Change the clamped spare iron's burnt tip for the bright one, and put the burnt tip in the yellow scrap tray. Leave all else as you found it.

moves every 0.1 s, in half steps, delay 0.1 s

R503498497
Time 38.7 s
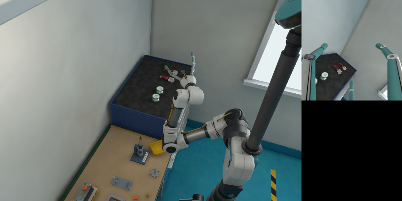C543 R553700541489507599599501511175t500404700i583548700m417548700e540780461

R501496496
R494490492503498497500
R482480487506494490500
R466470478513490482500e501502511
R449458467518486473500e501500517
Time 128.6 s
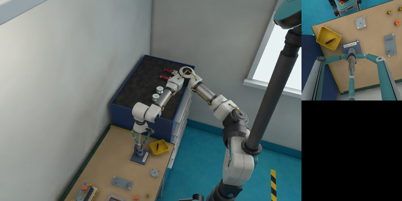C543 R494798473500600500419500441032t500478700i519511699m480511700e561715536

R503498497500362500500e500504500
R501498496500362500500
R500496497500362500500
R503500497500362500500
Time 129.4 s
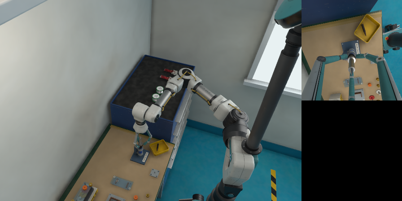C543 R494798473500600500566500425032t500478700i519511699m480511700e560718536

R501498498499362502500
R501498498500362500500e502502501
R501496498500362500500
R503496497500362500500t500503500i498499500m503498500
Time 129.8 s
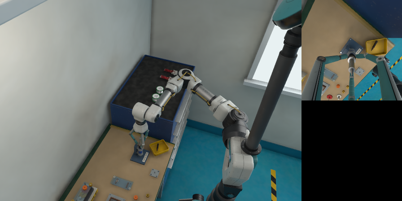C543 R494798473500600500600500497032t500478700i519511699m480511700e560718536

R503500497500362500500t500506500i496498500m505497500e503512505
R501498498499370502500
R501498498500410500500t500506500i496498500m505497500
R503496497t500500499i496497500m501500499
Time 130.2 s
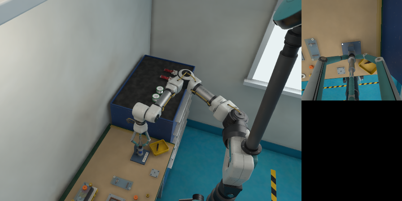C543 R494798473500600500575500567024t500482700i516510700m483509700e561720537

R503498497500488500500t500502499i500499500m503499499
R503498497500508500500t500507498i494496498m509497497
R503498497500548500500t500512497i489493496m513493496e503492500
R503498497500592500500i489493496
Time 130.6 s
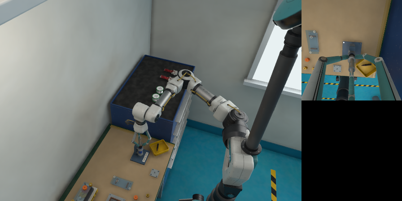C543 R494798473500600500576500565022t500483700i516509700m485509700e561720537

R501496498502622501500i488494496
R501498498502634501500m510492496
R501498498500636500500e502496501
R501498498500638500500
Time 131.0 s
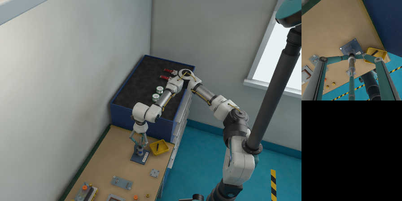C543 R494798473500600500600500494021t500483700i516509700m486509700e561719536

R503496497500638500500
R503496497500638500500e500490497
R503498497500638500500
R503498497500638500500
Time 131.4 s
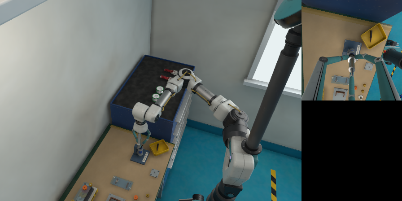C543 R494798473500600500563500423021t500483700i515509700m485508700e561717536

R503498497501638498500e500496500
R503496497501638498500
R503496497501636498500m510492496e500488497
R503496497500636500500i488494496m511491496
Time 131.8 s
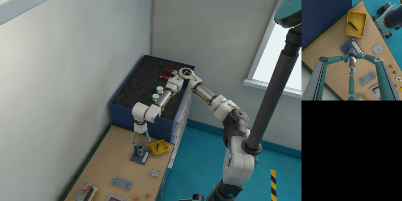C543 R494799473501600500486500401021t500483700i515509700m485508700e560716536

R503498497500638500500t500512496i486493495m513491495
R503498497502638501500t500510497i489494496m511492496e503496503
R500498497500638500500t500511496i488493495m513492495
R500496497500638500500t500510497i490493496m512492496e501486498
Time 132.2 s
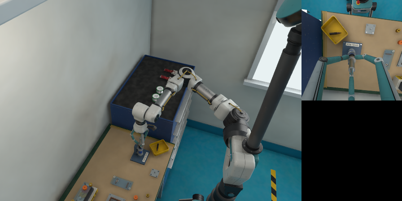C543 R494799473500600500418500443021t500483700i514509699m484508700e561715536

R501496498500638500500
R503496497500638500500m511493496
R503498497502638501500m511492496
R503498497500638500500e501490498
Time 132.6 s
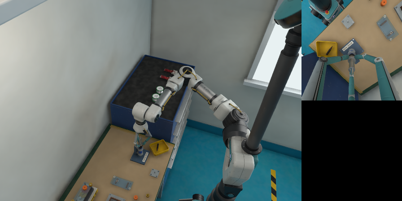C543 R494799473500600500402500522021t500483699i515509699m485508700e561713535

R503496497500638500500
R501496496500638500500
R501498498500636500500e501492498
R501498498500636500500
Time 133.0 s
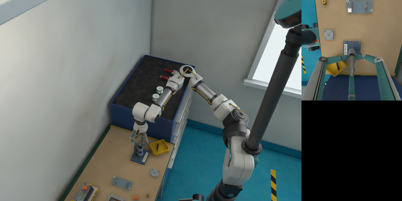C543 R494799473500600500450500586021t500483699i515509699m485508700e561711535

R503496497500638500500
R503496497500630500500e500490497
R503498497500592500500
R503496497502548501500
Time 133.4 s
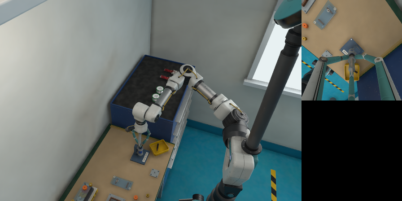C543 R494799473500600499522501597021t500483699i515509699m485508700e561709535

hold
hold
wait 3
R501498498500498500500t500505499i494497498m505496498
Rt500499500i500500501m501500500
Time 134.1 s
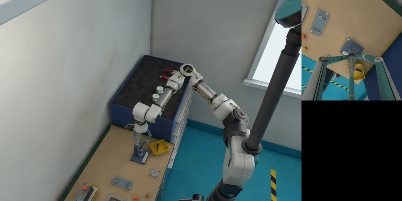C543 R494799473499600500529500596021t500483699i515509699m485508700e561709534

R501498498500498500500i501500500m499500500
R501498498500490500500t500499500i502501500m499501500
R500498497500452500500t500498500m498501500
R501498496500408500500t500497500i502501500m498501500
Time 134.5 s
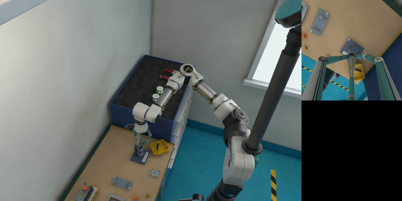C543 R494799473499600500525500597025t500481700i517510700m483509700e561709535

R503498497500378500500t500496500i502501500m497502500e499514504
R501498498500366500500i502501500
R501496498500364500500
R501496498500362500500e500510503
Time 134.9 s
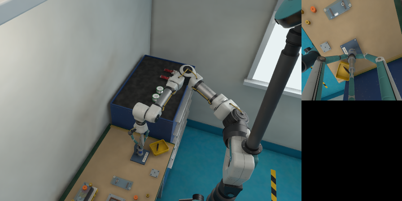C543 R494799473500600500456500590032t500477700i519511700m480511700e561712535

R501498498500362500500
R501496498500362500500
R503498497500362500500e502510504
R501498498500362500500
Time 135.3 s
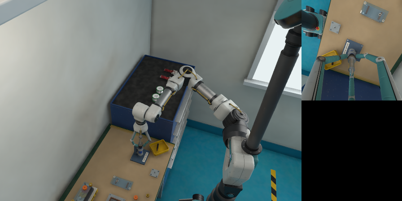C543 R494799473500600500404500528033t500477700i519511700m480511700e561713535

R503498497500362500500
R501498496500364500500e500510503
R501498498500364500500
R501496498500362500500
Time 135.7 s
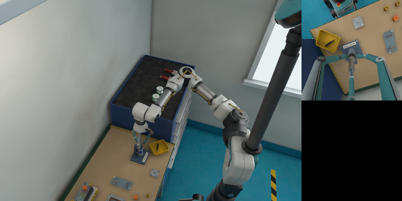C543 R494799473500600500414500449033t500477700i519511700m480511700e561715536

R501496498500362500500e502512504
R503498497500362500500
R501498496500364500500e500510503
R503498497500362500500
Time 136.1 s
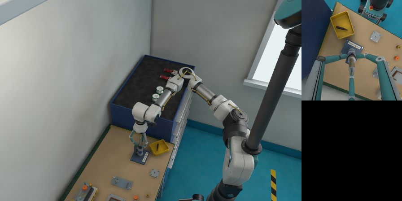C543 R494798473500600500480500402033t500477700i519511700m480511700e561717536

R501498498500362500500e502504501
R501498498500362500500
R503496497499364502500
R503500497499362502500
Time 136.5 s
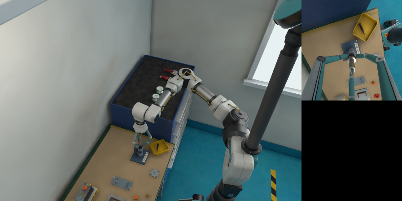C543 R494798473500600500558500419033t500477700i519511700m480511700e560717536

R501500498500362500500e503512505
R501498498500362500500
R501496496502364501500e500500500
R501496496500364500500t500504500i497498500m504498500
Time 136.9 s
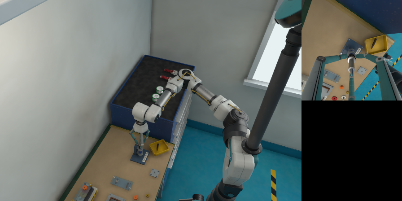C543 R495799473500600500599500488033t500477700i519511700m480511700e561719536

R503496497500362500500t500506500i495497500m506497500
R501498498500370500500t500506500e503510505
R501498498499410502500t500506500i499499500m506497500
Rt500503498i496497498m505498498
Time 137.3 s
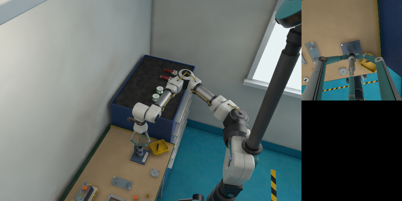C543 R494799473500600500578500562024t500482700i516510700m484509700e560720536

Rt500507497i490494496m511494495
R501498498500506500500t500509496i487492495m514493494
R501498498500548500500
R501496498501592498500m513495496e500492497
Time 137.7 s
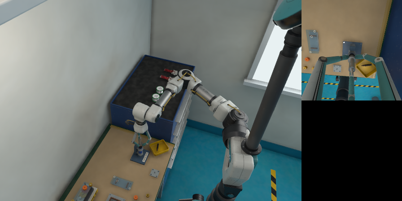C543 R494799473500600500573500569021t500483699i515509699m485508699e561720537

R501496498501624498500m513494496
R501496498503634500500i487494496
R501498498502636501500t500510497i485493495m515492494e502496501
R501496498502636501500
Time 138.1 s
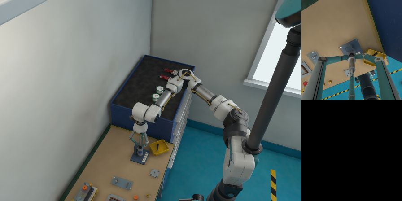C543 R494799473500600500600500505021t500483699i516508699m486509700e560719536

R501496498500638500500i484493495m515491494
R503496497500638500500t500511497e503496503
R503496497500638500500
R503496497500638500500i484492494m516491494e500488497
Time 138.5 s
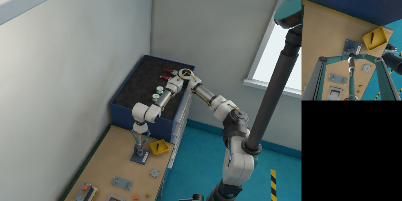C543 R494799473500600500571500430021t500483699i515509699m486508700e561718536

R503496497500638500500i484492494
R503496497500638500500i483492494m517491494
R503496497500638500500t500512496e501492498
R503496497501638498500
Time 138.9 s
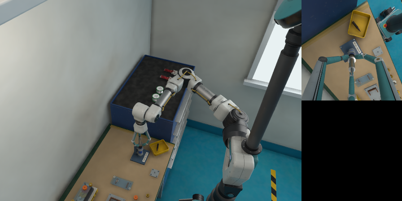C543 R494799473500600500497500400021t500483699i515509699m485508700e561717536

R503496497501636498500
R503498497500636500500e502496501
R503496497500638500500
R503496497500638500500
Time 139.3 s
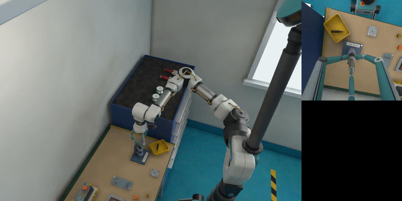C543 R494799473500600500425500434021t500483699i515509699m485508700e561715536

R501496496500638500500e501490498
R501496496502638501500
R501496496502638501500
R501496496500638500500m518491493
